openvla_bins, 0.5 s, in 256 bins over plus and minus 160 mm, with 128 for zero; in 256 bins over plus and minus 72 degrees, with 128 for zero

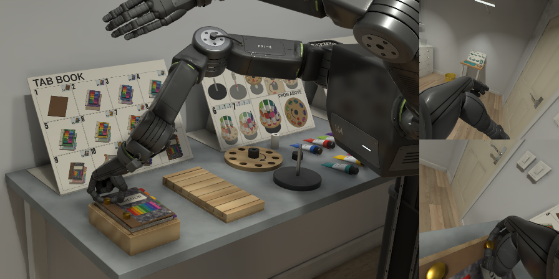R -223 140 1271, -4 94 35, -96 -13 24, 4, tips 11 27 91, 16 50 92, 5 37 53, -8 34 48, -18 34 44. L -141 -206 977, -81 35 47, 38 -31 87, 81, tips 13 10 103, 18 -89 104, 3 -90 105, -11 -90 102, -24 -88 86. Base. Camera 643, 4 -94 -35

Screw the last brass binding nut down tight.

129 115 124 129 119 125 39 127 120 129 127 136 129 128 127 130 128 127 129 128 127 129 128 128 128 128 128 128 255 128 128 128 128 128 128 128 128 128 128 128 128 128 128 128 128 128 128
